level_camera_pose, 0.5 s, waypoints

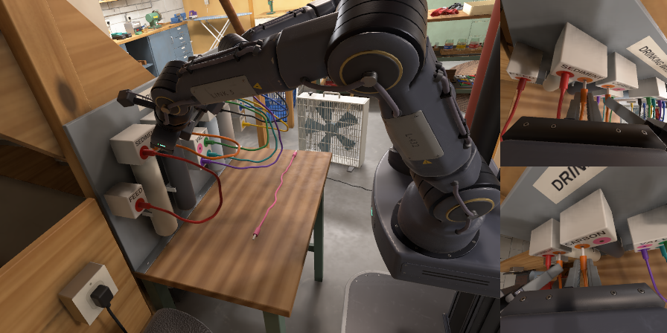R -201 296 700, -68 71 -19, 30 50 81, 12. L -227 296 628, -40 71 58, 30 -50 81, 12. Base. Camera 613, -6 52 85, 99 12 0
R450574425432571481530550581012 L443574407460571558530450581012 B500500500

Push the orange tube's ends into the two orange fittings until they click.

R445574427432571481530550581000 L439573409460571558530450582000
